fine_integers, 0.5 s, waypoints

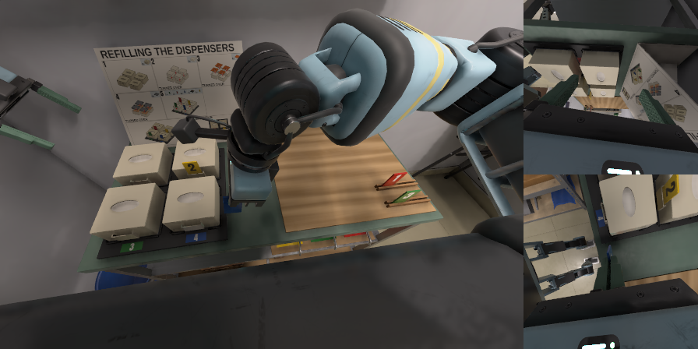R 345 20 1009, 1 30 -95, 100 1 2, 3. L 592 428 1025, 0 -57 -82, 98 -15 10, 110. Base. Head -8 55. Camera 184 -10 1304, 57 -8 -82, -14 -99 0
34511,2004,100929,-20540,-20716,-3334,285,59169,42836,102518,20172,16833,-5289,10959,0,0,0,-1377,9584

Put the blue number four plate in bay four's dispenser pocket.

34580,12263,98620,-20330,-20547,-3839,0,59161,42839,102572,20168,16826,-5284,10959,2,7,-1,-1375,9583
